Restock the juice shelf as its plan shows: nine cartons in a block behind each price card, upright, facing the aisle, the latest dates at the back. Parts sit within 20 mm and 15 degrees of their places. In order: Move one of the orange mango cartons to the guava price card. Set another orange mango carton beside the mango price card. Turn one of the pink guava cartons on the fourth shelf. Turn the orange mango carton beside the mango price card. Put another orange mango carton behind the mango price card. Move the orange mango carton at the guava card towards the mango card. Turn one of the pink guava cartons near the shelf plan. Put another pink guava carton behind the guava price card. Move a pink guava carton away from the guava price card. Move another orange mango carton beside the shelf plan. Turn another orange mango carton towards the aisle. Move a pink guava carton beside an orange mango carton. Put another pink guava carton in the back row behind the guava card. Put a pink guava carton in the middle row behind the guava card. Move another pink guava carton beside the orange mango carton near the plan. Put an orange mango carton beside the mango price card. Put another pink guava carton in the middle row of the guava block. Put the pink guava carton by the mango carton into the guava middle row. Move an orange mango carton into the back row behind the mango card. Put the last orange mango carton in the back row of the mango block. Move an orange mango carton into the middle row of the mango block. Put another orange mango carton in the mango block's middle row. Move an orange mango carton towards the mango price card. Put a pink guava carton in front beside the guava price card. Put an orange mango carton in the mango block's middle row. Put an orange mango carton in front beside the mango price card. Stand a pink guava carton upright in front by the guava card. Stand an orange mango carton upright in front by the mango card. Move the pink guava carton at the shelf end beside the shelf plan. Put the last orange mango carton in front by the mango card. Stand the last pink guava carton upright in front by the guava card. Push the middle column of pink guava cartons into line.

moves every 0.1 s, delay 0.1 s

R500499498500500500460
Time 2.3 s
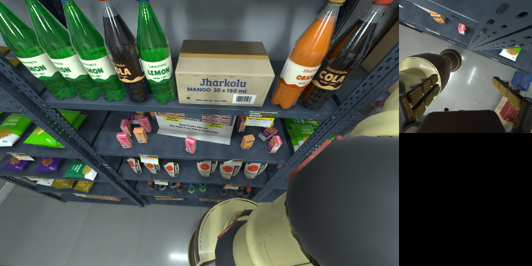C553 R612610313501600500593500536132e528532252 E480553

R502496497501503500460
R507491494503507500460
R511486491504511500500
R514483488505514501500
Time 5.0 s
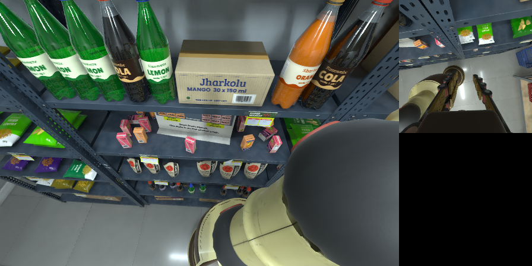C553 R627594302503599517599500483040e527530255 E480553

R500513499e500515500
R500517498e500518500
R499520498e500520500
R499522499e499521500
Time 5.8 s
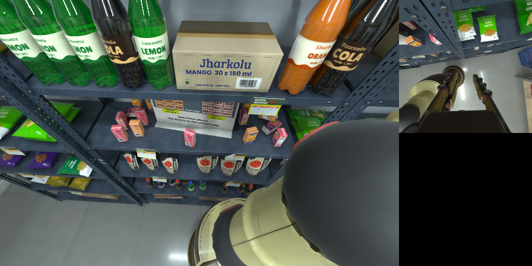C553 R627595302503599517599500483040e527531255 E480553

R499518499e500521500
R499519499e500521500
R499519499e500521500
R499520499e500521500
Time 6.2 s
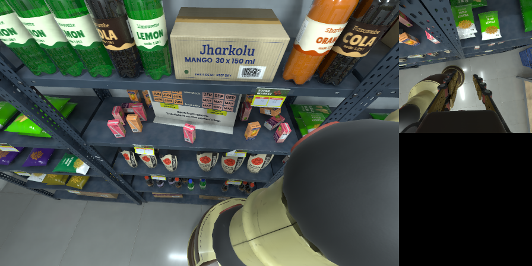C553 R627595302503599517599500483040e527531255 E480553

R500519499e500521500
R500520499e500521500
R499519499e500521500
R499520499e500521500
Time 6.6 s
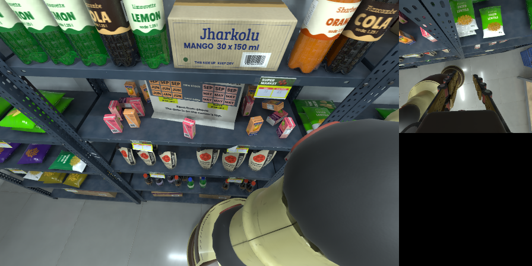C553 R628595302503598517599500483040e527531255 E480553

R499519499e500521500
R499520498e500521500
R500519499e500521500
R500519499e500521500
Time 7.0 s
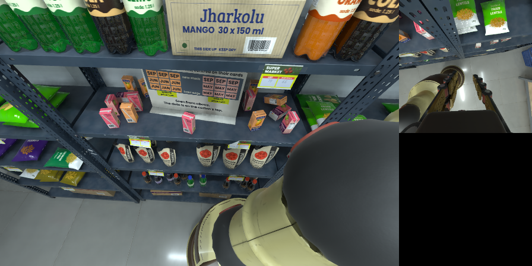C553 R627595302503599517599500483040e527531255 E480553

R499520499e500521500
R499520499e500521500
R499518499e500520500
R500517499e500519500
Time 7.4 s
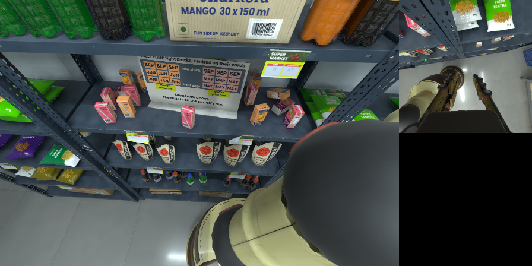C553 R627595302503599517599500483040e527531255 E480553

R500518499e500519500
R499518499e500520500
R499519499e500520500
R499518499e500520500
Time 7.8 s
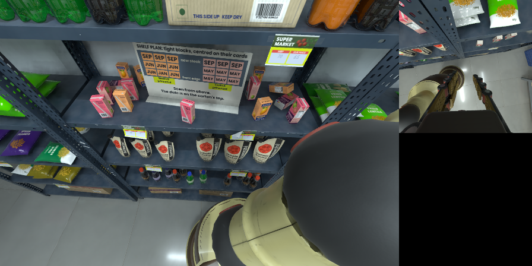C553 R627595302503599517599500483040e527531255 E480553

R500519499e500520500
R500519499e500520500
R499519499e500520500
R499518499e500520500
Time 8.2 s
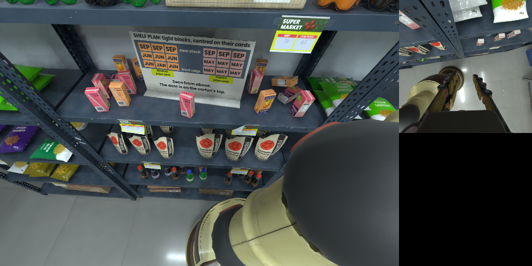C553 R627595302503598517599500483040e527531255 E480553

R499517499e500520500
R500518499e500520500
R500520499e500520500
R500519499e500520500
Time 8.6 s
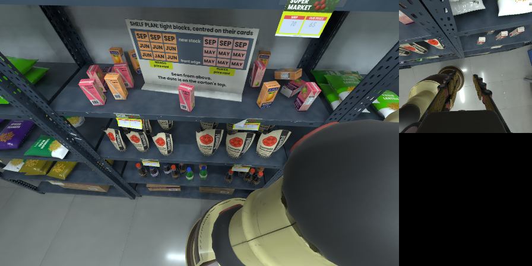C553 R627595302503598517599500483040e527531255 E480553

R499518499e500520500
R499518499e500520500
R499518499e500519500
R500515499e500518500
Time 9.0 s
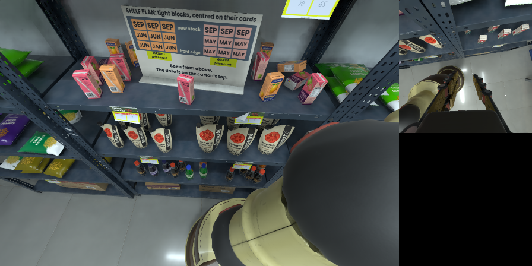C553 R627595302503599517599500483040e527531255 E480553

R500512499e500518500
R499509499e500515500
R499505499e500509500
R500501499
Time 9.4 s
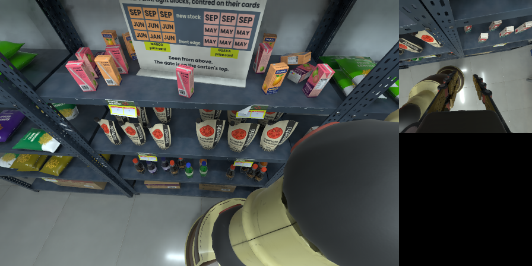C553 R627594302503599517599500483040e527531256 E480553

R500500499
hold
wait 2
B500501499
B498506494
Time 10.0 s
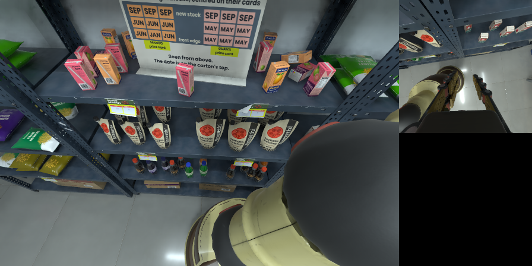C553 R627594302503599517599500483040e527531256 E480553

B495515487
B492524479
B489532471
B487540464
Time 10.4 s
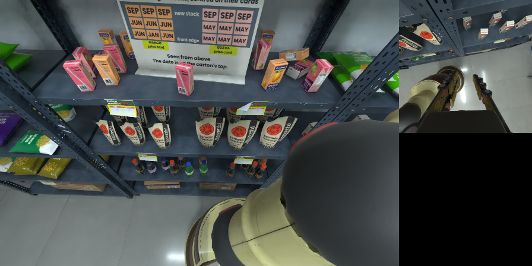C553 R627594302503599517599500483040e526531255 E480553

B485546459
B484550455
B484553452
B484554452
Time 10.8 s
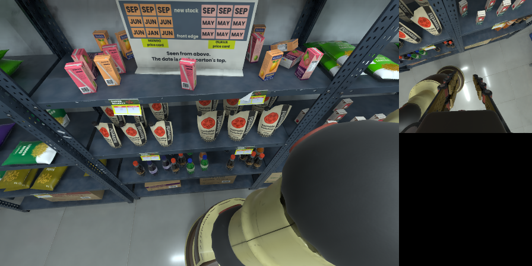C553 R627594302503599517599500483040e527531255 E480553

B483553453
B484551454
B485547458
B487541464
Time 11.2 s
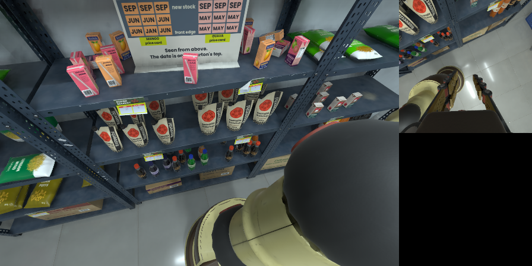C553 R628594302503598517599500483040e528531256 E480553

B489534470
B491525477
B494516485
B498507493
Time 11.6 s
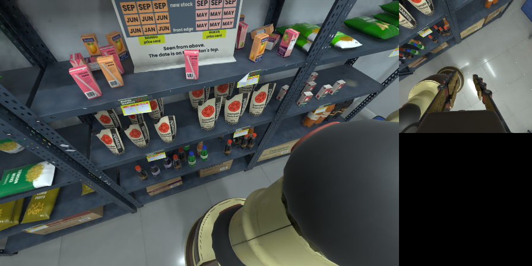C553 R628593302503598517599500483040e528531256 E480553

hold
hold
hold
hold
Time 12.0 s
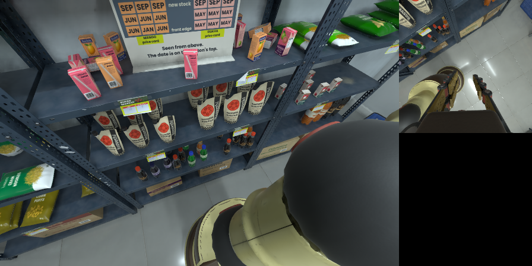C553 R627594302503598517599500483040e527531255 E480553

E501499
E508484
E520458
E533432
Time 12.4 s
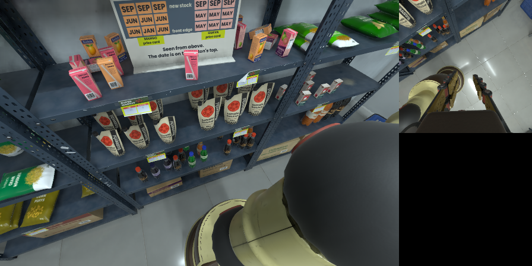C552 R628594301503598517598500483040e528531255 E480552

E538422
E532435
hold
hold
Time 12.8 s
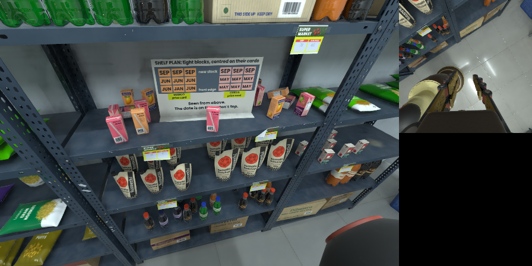C536 R637601279506599516595500469040e531538247 E488536

hold
hold
hold
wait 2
R497494513503503503500
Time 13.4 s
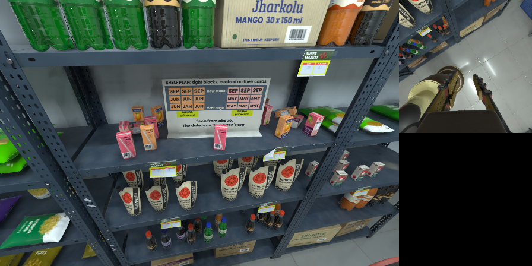C532 R639603274506599516594500466040e532539246 E490532

R495488527506506506500
R494483539507508508500
R492481545509509510500
R491479549510510511500
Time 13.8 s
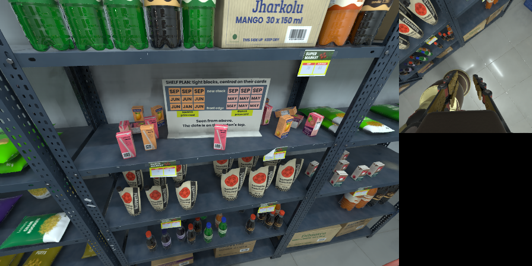C532 R637598284500597522591509459040e535539246 E490532

R491479549511510511500
R491478549511510511500
R491478549511510511500
R491478549510510511500
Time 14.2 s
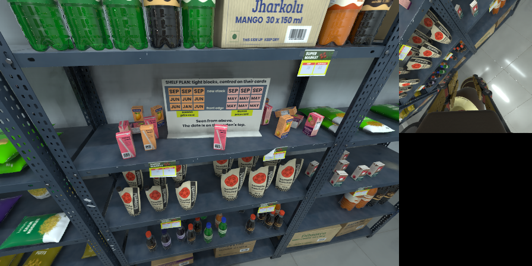C532 R633590306490592537580529448040e542538248 E490532

R491477548510511511500
R492476548511511511500
R492476548511510511500
R492477548511510512500
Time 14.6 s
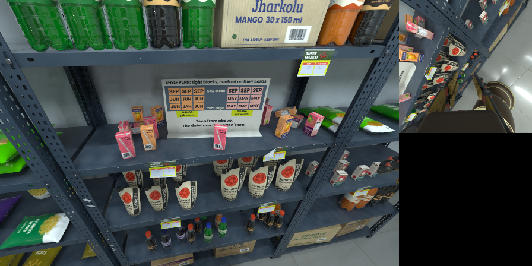C532 R630581327482584551565549442040e548538250 E490532

R492477548511510512500
R492476548511510511500
R492475547510510511500
R493475547510510511500
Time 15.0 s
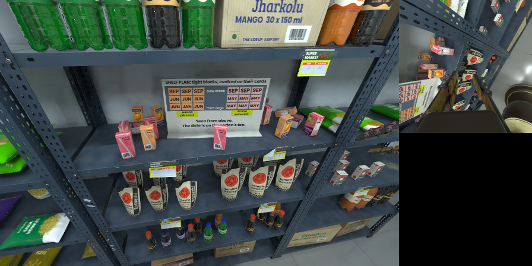C532 R627571349478573565547567442040e552538253 E490532

R494475547510510512500
R493474547510510512500
R493475547510510511500
R493474547510510511500
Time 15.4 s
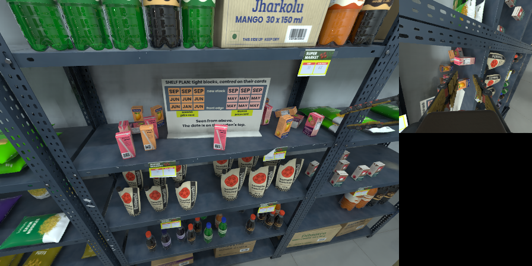C532 R624561370476560577525580446040e556539258 E490532

R494475547510510512500
R495474546510510512500
R494475544510510511500
R494477539509509510500
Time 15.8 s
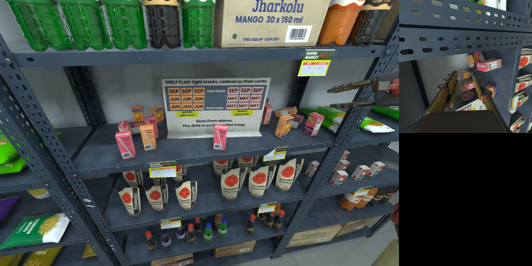C532 R622551391479546587503589454040e559540263 E490532

R495481530507507508500
R498489516505504504500
hold
hold
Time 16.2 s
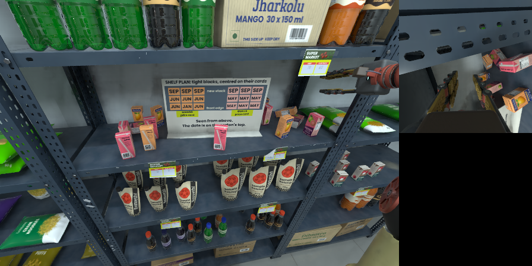C532 R620544404483535592489592463040e560540266 E490532

R499497498
hold
hold
hold
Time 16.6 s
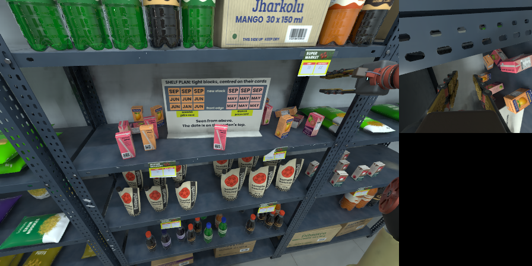C532 R620544405484534592489593464040e560540267 E490532

hold
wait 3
R499497498
hold
hold
